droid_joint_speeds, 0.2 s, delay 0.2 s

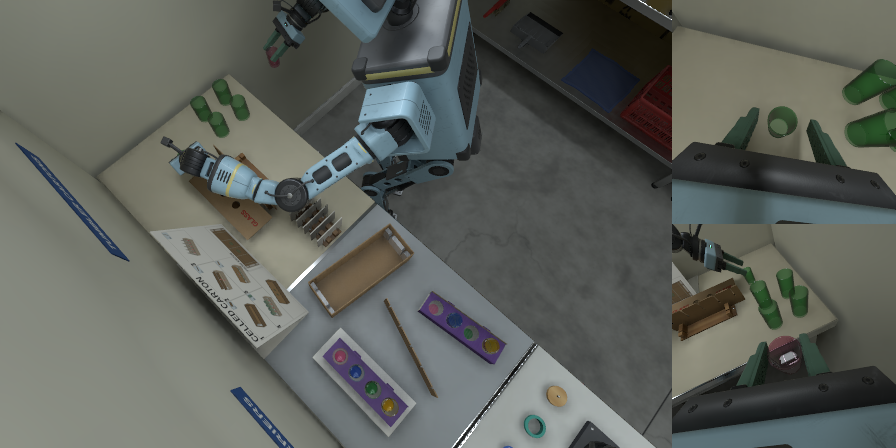R joints 91 36 -66 124 -134 66 40, 513 -21 1004, 57 56 -60, 70 -71 0, 43. L joints 84 45 -49 63 -97 53 -29, 718 370 897, 60 -38 -70, -53 -85 0, 68. Torso joints 417. Base. Camera 65 859 2054, 8 -31 -95, -97 -24 0

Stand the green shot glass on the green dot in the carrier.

[0.00, 0.00, 0.00, 0.00, 0.00, 0.00, 0.00, 0.68, 0.02, -0.09, 0.00, -0.15, 0.02, -0.02, -0.09, 0.39, 0.000, 0.000, 0.000, 0.00]
